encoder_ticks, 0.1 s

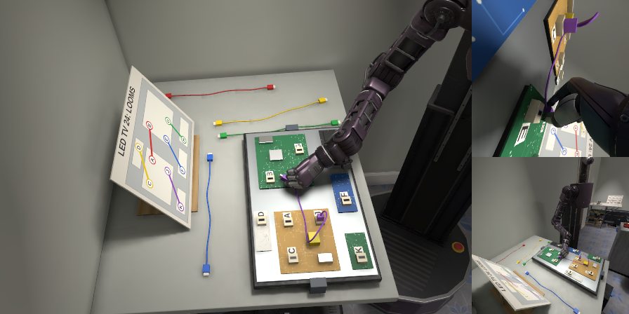R joints -16 19 2 102 -32 -46 1, 388 -377 59, 11 -76 -64, 99 13 1, 1, tips 13 28 105, 14 48 106, 5 36 61, -8 34 50, -18 33 45. Torso joints 826. Base. Camera 1019 -71 1040, -50 -38 -78, -55 83 -6
1862,2267,2069,3209,1686,1528,2055,1,13,28,105,14,48,106,5,36,61,-8,34,50,-18,33,45,826,0,0,2048

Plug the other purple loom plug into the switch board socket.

1859,2275,2069,3237,1705,1505,2040,0,14,39,102,15,37,102,5,36,60,-8,34,50,-17,33,46,826,0,0,2048
